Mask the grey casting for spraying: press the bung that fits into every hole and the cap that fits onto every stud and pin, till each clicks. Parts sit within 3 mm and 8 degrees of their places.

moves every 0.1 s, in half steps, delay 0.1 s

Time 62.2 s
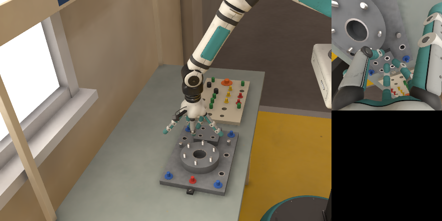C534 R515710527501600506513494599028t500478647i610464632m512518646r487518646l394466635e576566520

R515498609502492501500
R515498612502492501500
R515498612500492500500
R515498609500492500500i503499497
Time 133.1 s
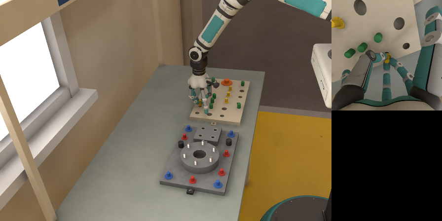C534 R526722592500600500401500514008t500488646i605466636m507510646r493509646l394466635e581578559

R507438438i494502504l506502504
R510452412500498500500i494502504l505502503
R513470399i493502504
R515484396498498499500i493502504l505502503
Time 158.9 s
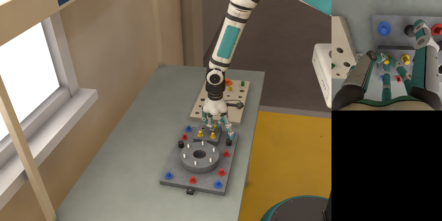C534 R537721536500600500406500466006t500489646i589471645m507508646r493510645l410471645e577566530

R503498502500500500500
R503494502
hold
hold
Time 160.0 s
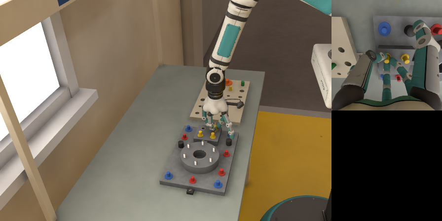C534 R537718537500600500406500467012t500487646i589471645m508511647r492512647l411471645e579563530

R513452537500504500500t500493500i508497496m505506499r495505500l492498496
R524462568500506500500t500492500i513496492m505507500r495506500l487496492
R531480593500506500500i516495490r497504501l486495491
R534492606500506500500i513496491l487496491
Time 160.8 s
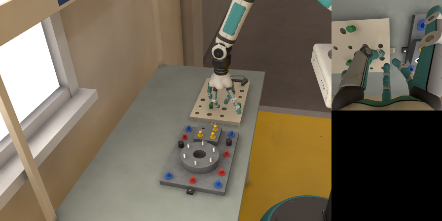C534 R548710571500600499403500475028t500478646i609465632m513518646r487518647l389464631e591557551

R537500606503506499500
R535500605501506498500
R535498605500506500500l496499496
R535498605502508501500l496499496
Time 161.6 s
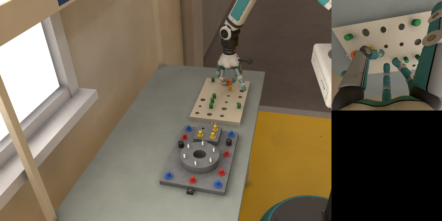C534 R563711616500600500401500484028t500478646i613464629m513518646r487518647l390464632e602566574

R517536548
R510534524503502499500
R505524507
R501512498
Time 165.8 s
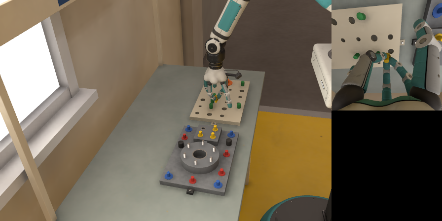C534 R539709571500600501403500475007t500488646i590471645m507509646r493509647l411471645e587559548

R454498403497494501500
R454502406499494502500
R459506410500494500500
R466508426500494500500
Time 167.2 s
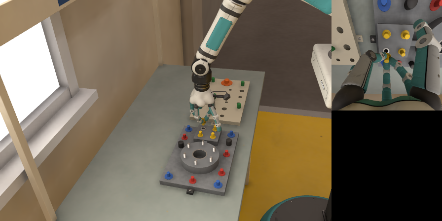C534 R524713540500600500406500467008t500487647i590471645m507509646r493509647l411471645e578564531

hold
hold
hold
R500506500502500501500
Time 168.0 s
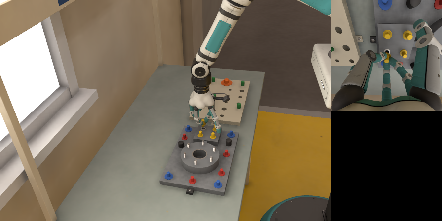C534 R524717541501600501406501467008t500487647i590471645m507509647r493509647l411471645e576567531

R502508501
R502506501
R502504501
hold
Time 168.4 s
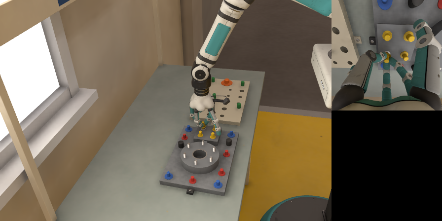C534 R524718541501600501406501467008t500487647i590471645m507509647r493509647l411471645e576568531

hold
R503506502t500510494i501500500m494493495r506493495l498499499
R503512502t500516490i502499499m491489491r510488491l497499498
R503514502t500520486m489485488r512484487l498499499
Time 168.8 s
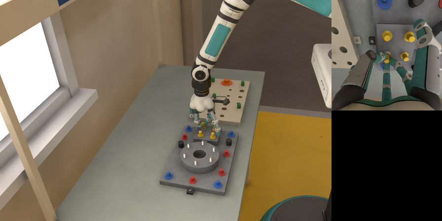C534 R524719541500600501406501467007t500488646i591471644m507509646r493509647l410471645e575569531

R503516502t500520487i499500500
R504518500l501500501
R506520501l502501501
R506524501
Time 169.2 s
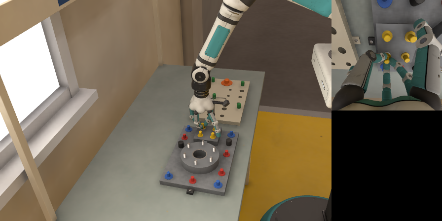C534 R524721541500600501406501467006t500488646i590471644m507509646r494508646l409470645e574571531

R504524500
R504522500
R504520500
R504510500
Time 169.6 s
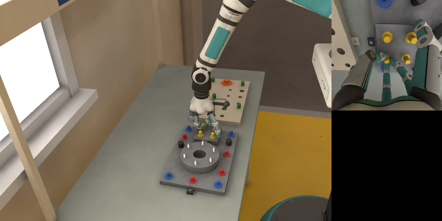C534 R524722541500600501406500467006t500488646i590471644m507508645r494508645l411471645e574571531

R504500500
R503496502
R503494502
R503492502
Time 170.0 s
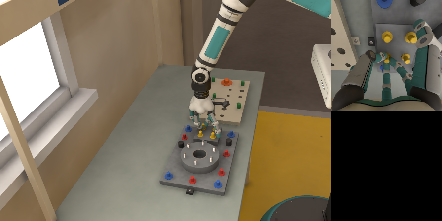C534 R524721541501600501406501467006t500487646i590471644m507508646r494508646l411471645e575570531

R503494502
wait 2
R503496502t500511494m494492495r506492494
R503498502t500499500m500499500r500499500
Rm500501500r500501500
R502496501
R502486501t500500499m500500499r500500499
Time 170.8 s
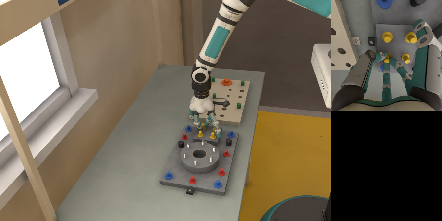C534 R524721541501600501406501467010t500486647i590471644m508510647r493510647l411471645e575570531

R504474505t500499499i502500499m501501499r499501499l498499499
R511464518t500495499i503499499m503504499r497504499l497499499
R516462537500502500500t500491500i513496493m506508500r494509500l487496493
R527470563500504500500t500489501i516495491m507510501r492510501l486495491
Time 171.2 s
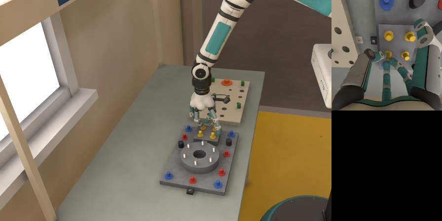C534 R525715543500600501406501467015t500483646i592470643m509512645r492512646l408470644e578565533

R534482586500504500500t500491501i515495490m506509501r493510501l488496492
R540494596498504499500i511497491l490497492
R539498598500504500500i505498495l491497492
R539498598500504500500r499501500l493498494
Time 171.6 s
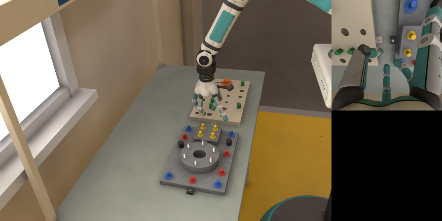C534 R533712562501600500405501470038t500472647i608465634m516522646r484522647l394465635e583563544

R538498597500504500500i502499498
R539498595500504500500l497499498
R540498596502504501500
R540498596502504501500
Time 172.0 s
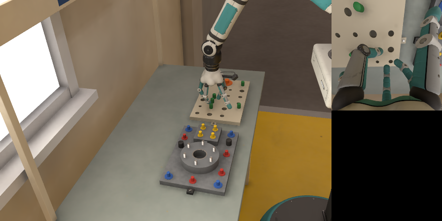C534 R541712583500600500404500473039t500472647i607465635m516522647r484522647l387463629e589564556

R539500595500504500500
R539500595501504498500
R539498595503504499500
R539498595502504501500
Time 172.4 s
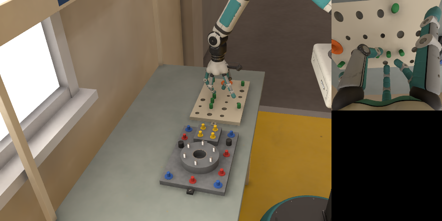C534 R549712604500600500403500475039t500472647i607465635m516522647r484522647l387463629e594566567

R541500594500504500500
R540498593500504500500
R538498592502504501500
R537504589502504501500
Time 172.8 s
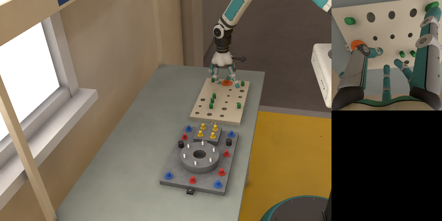C534 R557712625500600499402500478039t500472647i607465635m516522647r484522647l387463629e601571577

R535510581500504500500
R527520563501504498500
R519528543503504499500
R512526520
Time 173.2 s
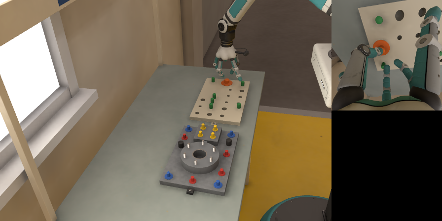C534 R564716641500600499402500481039t500472647i607465635m516522647r484522647l387463629e604580585

R505518507
R500508500
R501502498
hold
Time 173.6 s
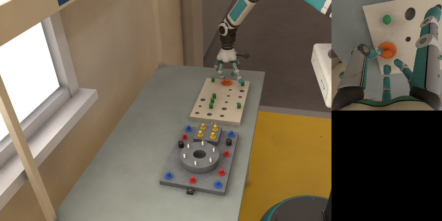C534 R564720643500600500402500482039t500472647i607465635m516522647r484522647l387463629e604582586

R502498497
R502500497t500502500i506498494m499499500r501499500
R500512496t500505500m497496500r503496500
R500524496t500505500
R502528497t500505500m497496500r503496500
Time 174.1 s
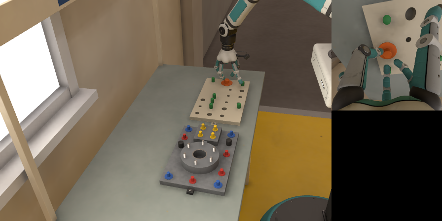C534 R564722643500600500402500482034t500475647i608465634m515521647r485521647l387463629e603584586

R501524498t500505500m497496500r503496500
R501516498t500505500m497496500r503496500
R501508498t500505500m497496500r503496500
R501502498t500501500m497496500r503495500
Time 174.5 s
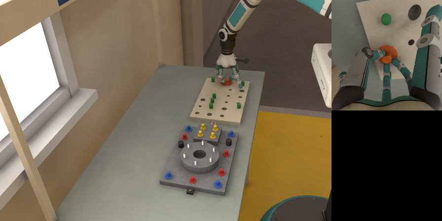C534 R564727643500600500402500482023t500481647i608465633m512516647r488516647l387463629e603588587

Rm500499500r503495500
Rt500504498m498498498r501498498
R504500497t500508496i503499497m497496497r503497497l502501502
R504498497i499500501m496495497l506502505
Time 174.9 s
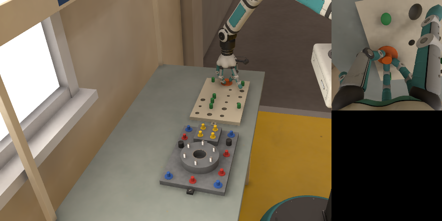C534 R564727643500600500402500482021t500482647i608465633m511515647r489514647l387463629e603588587

R502494497i497501502l506502505
R501488498i497501503r503496497l506502505
R501478498i497501502l506502505
R501468498i495502504l506502505
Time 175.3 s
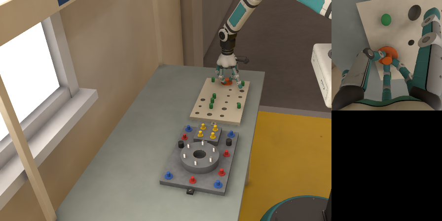C534 R564725643500600500402500482020t500482647i605466636m511515647r490515646l394466635e603586587

R500446496l506502504
R498426487i495502503l505502504
R492422466i498501501l504501503
R485432441i499500501l504501502
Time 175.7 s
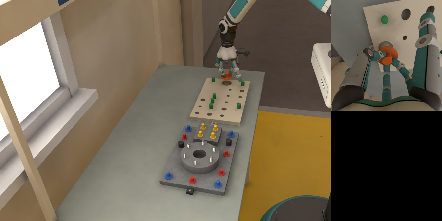C534 R563712640500600500402500482020t500482647i599468640m511515647r489515646l400468640e604575582

R476460420i496501502m497494497r503495498l500500499
R470486405t500507497i496501502m496494497l500500499
R470498398i498501501m496493496r504495497l504501502
R468498397t500508497i497501502l507502504
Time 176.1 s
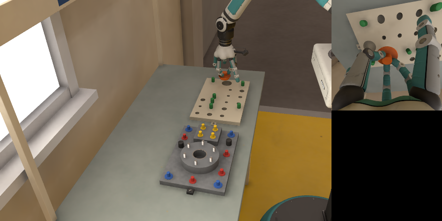C534 R557707621500600501402500482020t500482647i596469642m511515647r489514647l402468641e601565572

R470498398t500508496i496502502r504494497
R470498398i496501502l505502503
R469496400l504501502
R470498398i498501501
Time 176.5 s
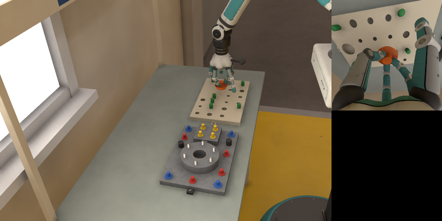C534 R550707598500600501402500482020t500482647i592470644m511515647r490514647l410471645e596560562

R469498400
R472498399
R471498401
R469498400
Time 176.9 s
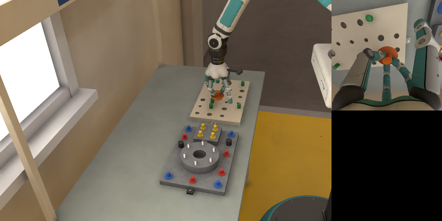C534 R543707576500600501402500482020t500482647i591471645m511515647r490514647l411471645e591557550

R469498400
R472498399
R471498401
R469498400
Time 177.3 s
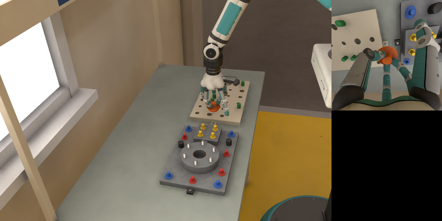C534 R536707554500600501402500482020t500482647i591471645m511515647r490514647l411471645e586557538

R469498400
R471498401
R470498403
R471498401
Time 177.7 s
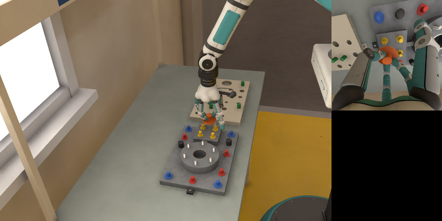C534 R529707532500600501402500482020t500482647i591471645m511515647r490514647l411471645e583557525

R471498401
R471498404
R471498408
R474498412
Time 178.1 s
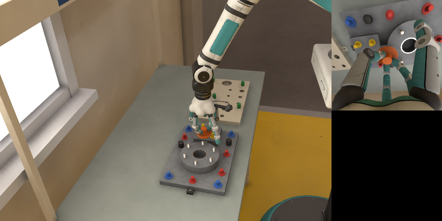C534 R522707511500600501402500482020t500482647i591471645m511515647r490514647l411471645e580560514

R478504428
R485510446
R493516468
R496516486
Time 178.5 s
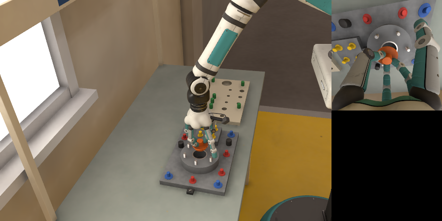C534 R518709498500600501402500482020t500482647i591471645m511515647r490514647l411471645e578564507

R501510498
hold
hold
R501504503500500500500
R501512503503500499500
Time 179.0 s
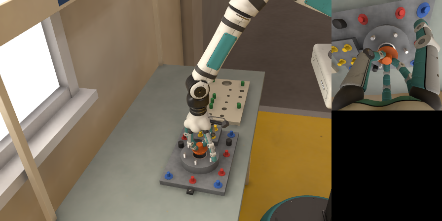C534 R518711497500600500402500482020t500482647i591471645m511515647r490514647l411471645e577566506

R501516503
R502516501
R503512502
R503506502
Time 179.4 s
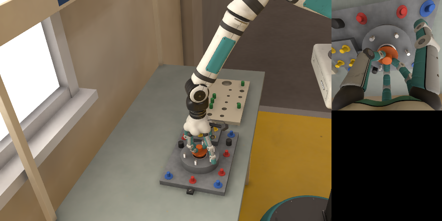C534 R517715498501600502402501482020t500482647i591471645m511515647r490514647l411471645e575569506

R503504502
R502504501
R502502501
hold
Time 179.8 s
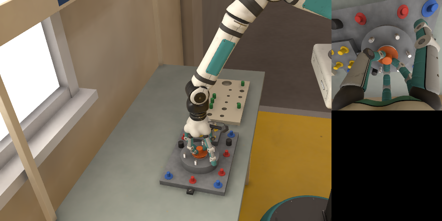C534 R517716498501600502402501482020t500482647i591471645m511515647r490514647l411471645e575570506

hold
R503502502t500511495m495492496r505493496l499500499
R503508502t500517490i502499499m491488492r509488491l497499498
R502512501t500521487i501499499m489484489r511484489l498500499
